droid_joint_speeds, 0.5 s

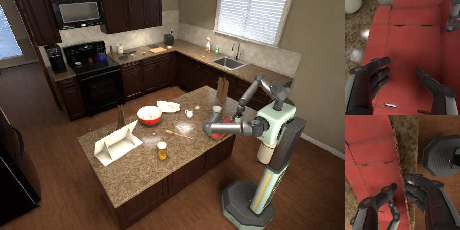R joints 112 15 -125 124 -56 -7 13, 427 -68 978, 17 1 -99, -99 -1 -17, 13, tips 0 -20 145, 23 14 146, 0 11 145, -23 11 145. L joints 76 40 -96 108 -45 -13 153, 517 22 941, 20 -50 -84, -98 -11 -17, 51, tips 0 34 144, 23 -34 147, 0 -34 147, -23 -35 146. Torso joints 820. Base. Camera -435 1450 2303, 63 -51 -59, -63 -78 0

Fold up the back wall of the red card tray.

[0.12, 0.05, 0.06, 0.01, -0.02, 0.20, -0.02, 0.85, 0.000, 0.000, 0.000, 0.000, 0.002, 0.001, 0.000, 0.016, 0.005, 0.000, 0.019, 0.005, 0.00, 0.00, 0.00, 0.00, 0.01, 0.00, -0.01, 0.49, 0.000, 0.002, 0.000, 0.000, 0.000, 0.000, 0.000, 0.000, 0.000, 0.000, 0.000, 0.000, 0.003, 0.000, 0.000, 0.000]
